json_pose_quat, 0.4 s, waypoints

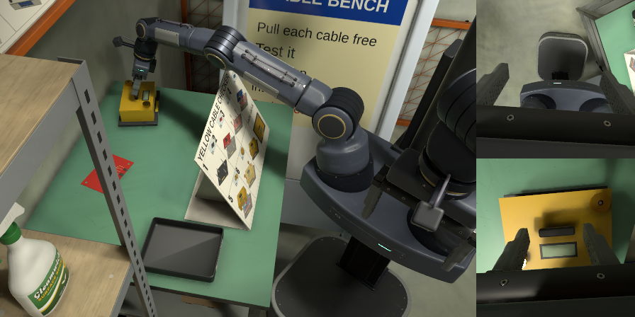R 197 -879 112, 24 -24 -94, -70 -72 0, 64. L 437 91 510, 0 0 -100, 0 -100 0, 110. Base. Camera 828 98 987, -52 -42 -74, -66 75 4
{"right": {"position": [0.197, -0.879, 0.112], "rotation": [0.064, 0.913, -0.370, 0.159], "gripper": 0.064}, "left": {"position": [0.437, 0.091, 0.510], "rotation": [0.001, -1.000, 0.000, 0.001], "gripper": 0.110}, "base": [0.000, 0.000, 0.000]}

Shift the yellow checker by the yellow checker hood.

{"right": {"position": [0.196, -0.879, 0.084], "rotation": [0.065, 0.913, -0.369, 0.159]}, "left": {"position": [0.437, 0.090, 0.510]}}
